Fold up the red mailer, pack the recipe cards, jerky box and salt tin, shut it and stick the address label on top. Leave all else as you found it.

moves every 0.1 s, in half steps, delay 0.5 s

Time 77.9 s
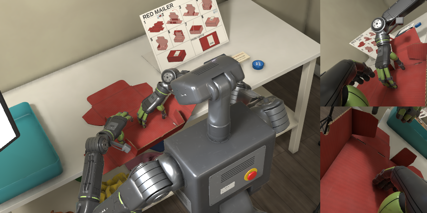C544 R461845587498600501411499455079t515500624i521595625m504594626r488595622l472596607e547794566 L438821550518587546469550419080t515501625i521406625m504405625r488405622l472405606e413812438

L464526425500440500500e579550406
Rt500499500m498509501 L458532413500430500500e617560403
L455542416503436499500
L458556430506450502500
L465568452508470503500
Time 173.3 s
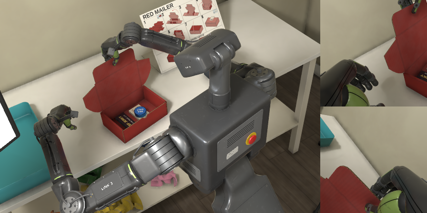C544 R424778610491599511420486558003t515537624i521556625m504554625r488554622l473557609e516770598 L387803549526591533528526407034t515478625i521429625m504428625r487427621l473426609e409790446

Rt506539476i499477488m501489493
Ri499476488m501488493r501493496l500499500
Rt505536478
hold
Rr501495497
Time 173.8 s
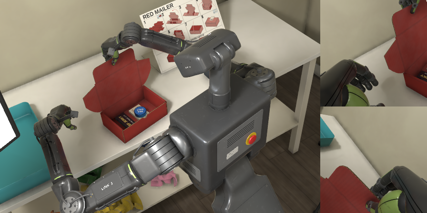C544 R424778610491599511420486558000t516542623i520555625m504552625r488550622l473551609e516770598 L387803549526591533528526407034t515478625i521429625m504428625r487427621l473426609e409790446

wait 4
R504494501 L507496500
hold
L504498501
hold
Rt503536478i498475487m503488493r501495498
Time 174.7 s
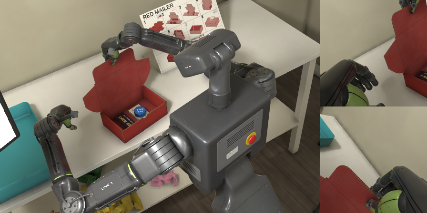C544 R424778610491599511420486558000t516542623i521555625m502551625r488549621l473550609e516770598 L387803549526591533528526407034t515478625i521429625m504428625r487427621l473426609e409790446

R504498498503500502500
R510500492517500514500
R516502487532502527500
R521504483541502535500
R524508480543500539500
R527514475543500539500m504487493r501494497l501497499
